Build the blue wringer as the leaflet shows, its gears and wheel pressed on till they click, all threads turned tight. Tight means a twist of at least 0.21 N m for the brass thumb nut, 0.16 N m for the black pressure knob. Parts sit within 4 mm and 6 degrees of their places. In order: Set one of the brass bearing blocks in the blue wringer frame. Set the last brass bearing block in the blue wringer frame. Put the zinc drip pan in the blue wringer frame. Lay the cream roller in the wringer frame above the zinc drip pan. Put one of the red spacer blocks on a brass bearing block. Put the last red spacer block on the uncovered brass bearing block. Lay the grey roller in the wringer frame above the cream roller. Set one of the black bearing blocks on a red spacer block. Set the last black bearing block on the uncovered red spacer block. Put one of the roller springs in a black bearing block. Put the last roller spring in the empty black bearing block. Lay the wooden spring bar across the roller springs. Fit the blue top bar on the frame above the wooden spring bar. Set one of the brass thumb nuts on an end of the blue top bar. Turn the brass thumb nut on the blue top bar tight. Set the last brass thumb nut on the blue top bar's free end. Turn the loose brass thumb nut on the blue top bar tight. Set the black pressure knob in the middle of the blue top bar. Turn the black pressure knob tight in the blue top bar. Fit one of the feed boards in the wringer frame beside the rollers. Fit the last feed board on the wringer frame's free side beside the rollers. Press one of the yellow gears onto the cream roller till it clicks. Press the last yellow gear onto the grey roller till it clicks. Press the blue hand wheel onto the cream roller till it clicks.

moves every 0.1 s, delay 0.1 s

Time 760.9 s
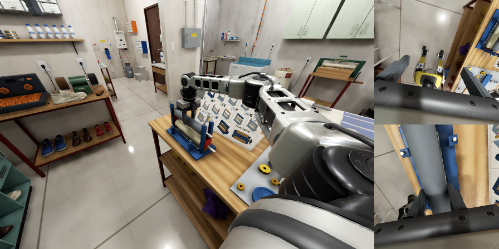C534 R499594388500600500580500560043e550532337 L435494293500600500577500564110e436472229 E460534

R500506500501500500500e501504500
R500506500e500502500
R500505499e500502500
R500505499e499501500
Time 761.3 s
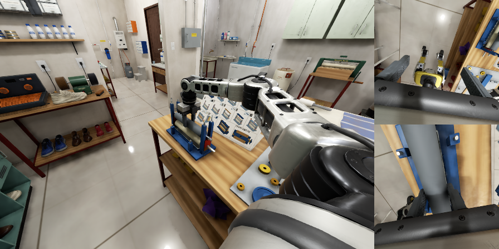C534 R499598388500600500580500560043e550534337 L436494293500600500577500564110e436472229 E460534

hold
hold
hold
R500499500500500500517
hold
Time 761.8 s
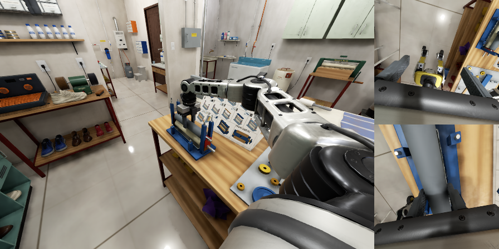C534 R499599388500600500580500560043e550535337 L435494293500600500577500564110e436472229 E460534

hold
hold
R501500500
R501493500
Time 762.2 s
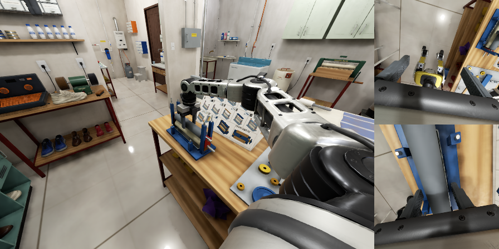C534 R499599388500600500580500560060e549535337 L436494293500600500577500564110e436472229 E460534

R500484500
R500471500
R500461499
R501454499
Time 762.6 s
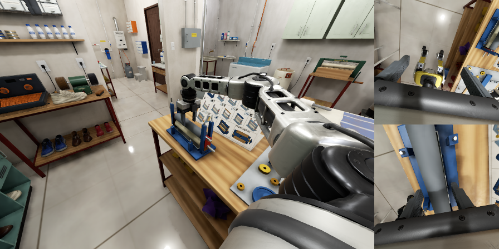C534 R499592388500600500580500560060e550532337 L435494293500600500577500564110e436472229 E460534

R501452500
R500454500e496481498
R500458500e494481498
R500468500e494487499
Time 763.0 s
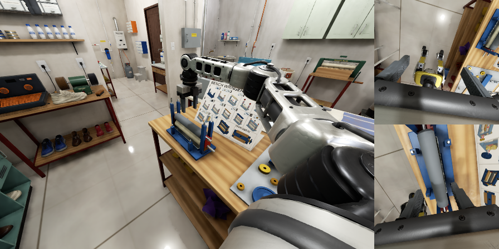C534 R500572388500600500580500560060e550525337 L436494293500600500577500564110e436472229 E460534

R500480500e497491498
R500491500
R500497500
hold
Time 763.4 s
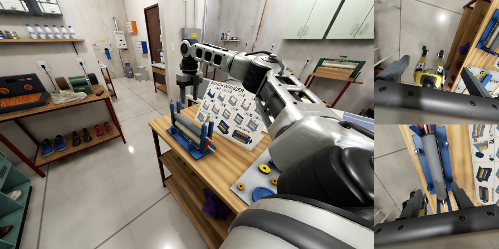C534 R500563388500600500580500560060e548521336 L435494293500600500577500564110e436472229 E460534

hold
hold
hold
R500501500
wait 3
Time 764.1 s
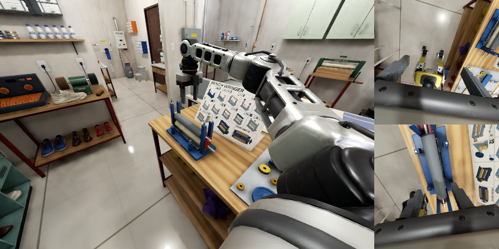C534 R500563388500600500580500560060e548521336 L435494293500600500577500564110e436472229 E460534

B497500500
B490500500
B479500500
B468500500
B458500500
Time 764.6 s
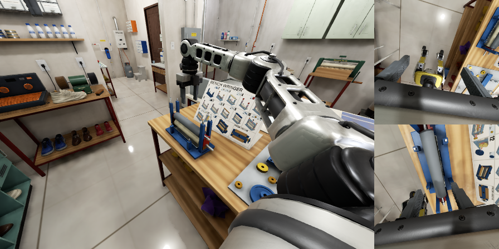C534 R500563388500600500580500560060e548521335 L435494293500600500577500564110e436472229 E460534

B449500500
B442500500
B437500500
B433500500
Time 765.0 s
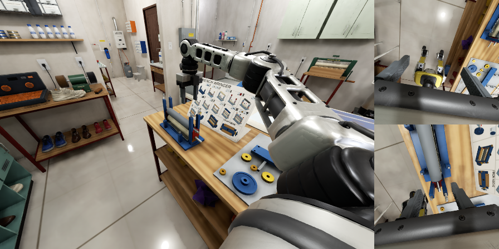C534 R500563388500600500580500560060e548521336 L436494293500600500577500564110e436472229 E460534

R500500500 B432500500
B433500500
B435500499
B439500499
